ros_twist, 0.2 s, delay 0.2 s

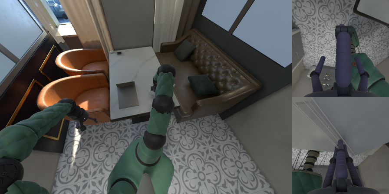R 242 -655 86, -10 2 -99, -2 -100 -2, 9. L 492 -54 286, 0 0 -100, 0 -100 0, 102. Camera 13 -65 972, 30 -48 -83, -85 -53 0

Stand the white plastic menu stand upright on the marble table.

right_twist: {linear: {x: 0.038, y: 0.023, z: -0.002}, angular: {x: -0.01, y: -0.01, z: -1.14}}
right_gripper: {position: 0.001}
left_twist: {linear: {x: 0.000, y: 0.000, z: 0.000}, angular: {x: 0.00, y: 0.00, z: 0.00}}
left_gripper: {position: 0.102}
